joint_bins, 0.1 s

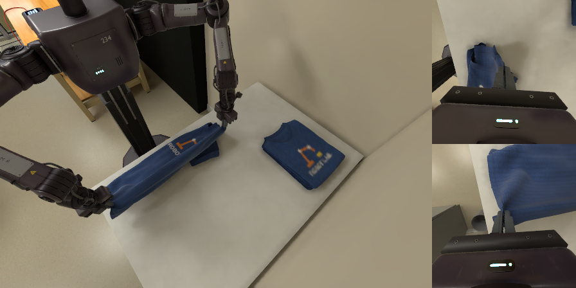R joints 99 54 -122 90 -64 14 127, 479 -306 130, -8 14 -99, 1 99 14, 3. L joints 101 52 -124 93 -65 6 40, 485 315 131, -3 0 -100, 100 0 -3, 3. Torso joints 811. Base. Camera 933 -138 942, -40 36 -84, 66 75 0

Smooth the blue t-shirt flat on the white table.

123 120 128 116 128 134 125 2 123 121 128 118 130 132 126 2 128 128 128 128
